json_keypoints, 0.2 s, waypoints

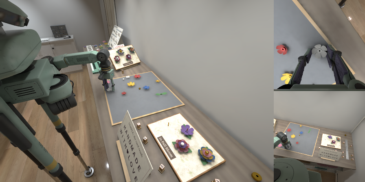R 485 221 892, 0 0 -100, -72 70 0, 45. Base. Camera 397 -567 1406, 29 76 -58, 92 -38 -4
{"arm": {"points": [485.5, 221.2, 1011.9, 508.9, 198.0, 892.0, 461.9, 243.5, 891.8]}, "base": [0.0, 0.0, 0.000]}

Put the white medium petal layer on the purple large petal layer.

{"arm": {"points": [485.5, 221.0, 1038.9, 508.8, 197.9, 919.0, 462.2, 243.7, 918.9]}, "base": [0.3, -0.3, 0.000]}
